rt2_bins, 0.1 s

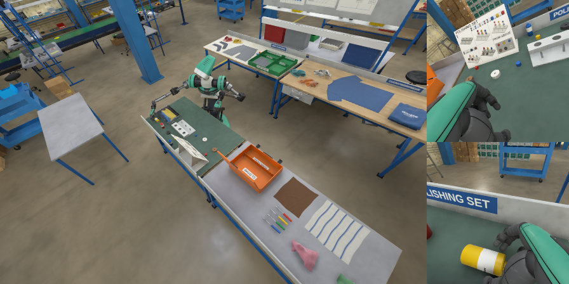R 563 -649 30, 30 50 -81, 86 -51 0, 52, tips 15 13 124, 24 80 125, 6 80 125, -10 40 66, -22 39 60. L 450 203 183, 6 -19 -98, -98 19 -9, 23, tips 15 -21 124, 15 -73 125, 6 -43 74, -10 -40 66, -21 -39 60. Base. Camera 2037 787 1656, -58 -25 -78, -26 96 -12

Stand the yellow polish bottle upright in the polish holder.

0 129 129 127 128 128 128 116 128 128 128 128 128 128 128 128 128 128 128 128 128 128 128 128 128 128 128 128 128 196 128 128 128 128 128 128 128 128 128 128 128 128 128 128 128 128 128 128
